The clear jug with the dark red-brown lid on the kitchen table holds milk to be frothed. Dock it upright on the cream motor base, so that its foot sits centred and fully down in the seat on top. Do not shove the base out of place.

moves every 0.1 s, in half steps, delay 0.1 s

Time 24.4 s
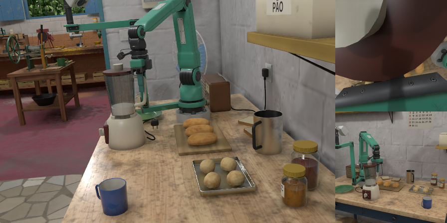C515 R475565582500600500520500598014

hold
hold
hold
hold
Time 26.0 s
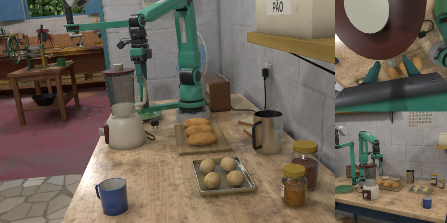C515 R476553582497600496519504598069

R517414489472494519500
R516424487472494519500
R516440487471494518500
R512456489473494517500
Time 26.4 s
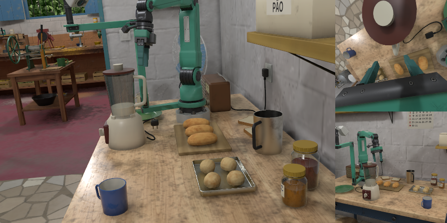C515 R478538580487597479514523596069

R510470493480496513500
R504484495
hold
hold
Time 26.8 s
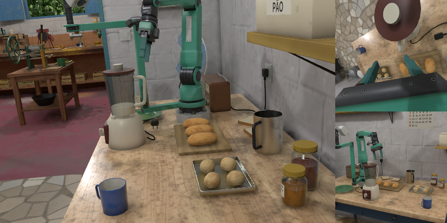C515 R480533579481593468510534594069

hold
hold
hold
hold
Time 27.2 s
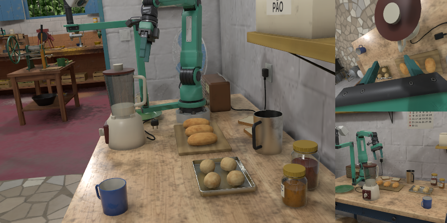C515 R480533578481593468510534594069

hold
hold
hold
hold
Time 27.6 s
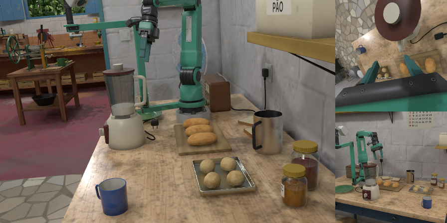C515 R480533578481593468510534594069

hold
hold
hold
hold
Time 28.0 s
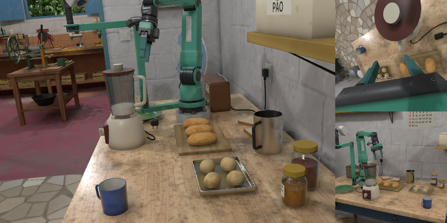C515 R480533578481593468510534594069

hold
hold
hold
hold
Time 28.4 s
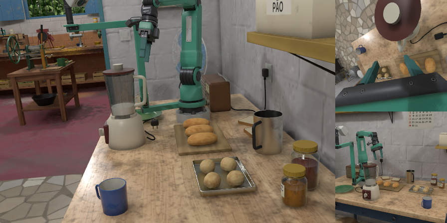C515 R480533578481593468510534594069

done
